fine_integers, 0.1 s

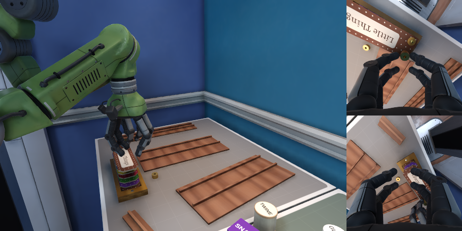R 290 -80 140, 0 0 -100, -88 47 0, 28, tips 18 -22 147, 18 22 147, -18 22 146, -18 -22 147. L 299 95 96, 0 0 -100, -48 88 0, 22, tips 19 19 147, 18 -19 147, -18 -18 146, -18 19 146. Base. Camera 241 -589 386, 30 90 -31, 94 -33 -5
28962,-7964,14023,-16202,26888,-3,2807,1842,-2229,14673,1842,2178,14655,-1842,2187,14646,-1842,-2168,14656,29947,9486,9575,7763,-30438,46,2169,1866,1902,14695,1842,-1867,14662,-1842,-1828,14635,-1842,1873,14641,0,0,0

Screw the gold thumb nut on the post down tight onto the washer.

28971,-7969,14031,-16202,26888,-7,2784,1842,-2226,14678,1842,2146,14665,-1842,2222,14655,-1842,-2136,14666,29270,10161,9535,15620,-27257,43,2169,1866,1837,14686,1842,-1845,14654,-1842,-1775,14589,-1842,1901,14636,-1,3,0
